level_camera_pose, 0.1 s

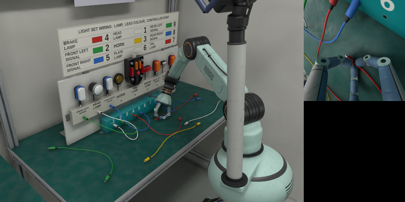R 54 768 1323, -30 85 -42, 48 52 70, 10, tips 0 -14 130, 11 6 133, -11 6 132. Base. Camera 774, 1 44 90, 100 -2 0
R513692581470585458548552570010t500500500i500500500m500500500 B500500500

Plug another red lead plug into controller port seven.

R513691581470586458549552570000t500500501i496498497m505498497
